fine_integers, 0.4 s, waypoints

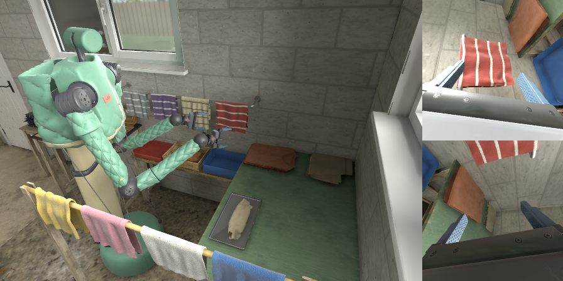R 833 55 1086, 79 55 -26, 21 14 97, 110. L 680 223 1121, 94 24 -23, -24 3 -97, 110. Base. Camera 828 -1395 1974, -6 85 -53, 100 4 -6
83334,5493,108591,9875,18795,14487,10989,67955,22275,112113,-14353,12311,-8655,10984,0,0,0

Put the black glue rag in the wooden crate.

80224,-655,111627,10811,18001,13657,10990,66709,19518,114835,-14303,12792,-9557,10984,-4,8,2
